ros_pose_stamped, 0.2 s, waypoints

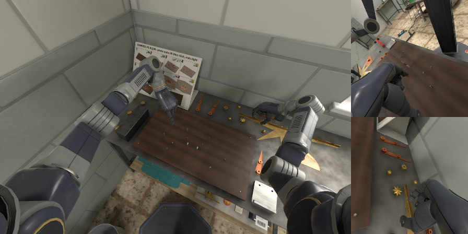R 564 -438 63, 0 0 -100, 88 48 0, 22, tips 15 21 124, 15 73 126, 6 43 75, -10 41 66, -21 39 59. L 532 48 130, -3 3 -100, 75 67 0, 70, tips 15 12 123, 16 -101 125, 6 -44 75, -10 -40 67, -22 -40 60. Base. Head 0 53. Camera 111 2 681, 60 0 -80, 0 -100 0
right_pose: {position: {x: 0.5635, y: -0.4383, z: 0.0634}, orientation: {x: 0.509, y: 0.861, z: -0.002, w: 0.000}}
right_gripper: {position: 0.0223}
right_thumb: {thumb_x: 0.0152, thumb_y: 0.0208, thumb_z: 0.1241}
right_index: {index_x: 0.0151, index_y: 0.0727, index_z: 0.1256}
right_middle: {middle_x: 0.0064, middle_y: 0.0435, middle_z: 0.0745}
right_ring: {ring_x: -0.0097, ring_y: 0.0405, ring_z: 0.0657}
right_little: {little_x: -0.0212, little_y: 0.0386, little_z: 0.0592}
left_pose: {position: {x: 0.5315, y: 0.0485, z: 0.1301}, orientation: {x: -0.408, y: -0.912, z: -0.010, w: 0.021}}
left_gripper: {position: 0.0700}
left_thumb: {thumb_x: 0.0149, thumb_y: 0.0124, thumb_z: 0.1229}
left_index: {index_x: 0.0156, index_y: -0.1013, index_z: 0.1251}
left_middle: {middle_x: 0.0060, middle_y: -0.0440, middle_z: 0.0746}
left_ring: {ring_x: -0.0099, ring_y: -0.0396, ring_z: 0.0668}
left_little: {little_x: -0.0216, little_y: -0.0395, little_z: 0.0597}
base: {forward: 0.0000, left: 0.0000, turn_left: 0.000}
head: {pan: 0.001, tilt: 0.920}

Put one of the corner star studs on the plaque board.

right_pose: {position: {x: 0.5630, y: -0.4392, z: 0.0630}, orientation: {x: 0.510, y: 0.860, z: 0.000, w: 0.000}}
right_gripper: {position: 0.0221}
right_thumb: {thumb_x: 0.0154, thumb_y: 0.0209, thumb_z: 0.1241}
right_index: {index_x: 0.0148, index_y: 0.0727, index_z: 0.1250}
right_middle: {middle_x: 0.0064, middle_y: 0.0435, middle_z: 0.0747}
right_ring: {ring_x: -0.0098, ring_y: 0.0408, ring_z: 0.0651}
right_little: {little_x: -0.0210, little_y: 0.0386, little_z: 0.0594}
left_pose: {position: {x: 0.5312, y: 0.0475, z: 0.1304}, orientation: {x: -0.409, y: -0.912, z: -0.011, w: 0.022}}
left_thumb: {thumb_x: 0.0157, thumb_y: 0.0121, thumb_z: 0.1229}
left_index: {index_x: 0.0156, index_y: -0.1057, index_z: 0.1231}
left_middle: {middle_x: 0.0060, middle_y: -0.0438, middle_z: 0.0749}
left_ring: {ring_x: -0.0095, ring_y: -0.0396, ring_z: 0.0672}
left_little: {little_x: -0.0215, little_y: -0.0387, little_z: 0.0604}
base: {forward: 0.0045, left: 0.0085, turn_left: 0.049}
